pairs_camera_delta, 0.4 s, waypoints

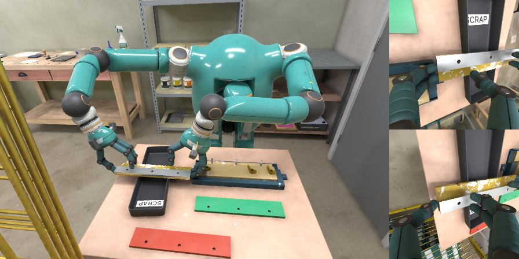R -236 120 695, 44 81 39, 89 -33 -31, 59, tips 0 -39 145, 12 38 146, -12 38 147. L -37 121 686, -37 77 52, -91 -40 -5, 60, tips 0 39 145, 12 -38 147, -12 -37 147. Base. Camera 525, -4 -84 -53

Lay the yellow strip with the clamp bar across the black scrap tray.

R: position x=+3 y=+1 z=-1 rotation rx=+1.0 ry=+0.1 rz=-0.7 grip=-15 thumb thumb_x=+0 thumb_y=+9 thumb_z=-1 index index_x=+0 index_y=+0 index_z=+1 middle middle_x=+0 middle_y=+1 middle_z=+0 | L: position x=-3 y=-1 z=+0 rotation rx=+1.1 ry=-0.1 rz=+0.6 grip=-15 thumb thumb_x=+0 thumb_y=+0 thumb_z=+0 index index_x=+0 index_y=+11 index_z=-1 middle middle_x=+0 middle_y=+4 middle_z=+0 | base forward=+0 left=+0 turn_left=+0.0
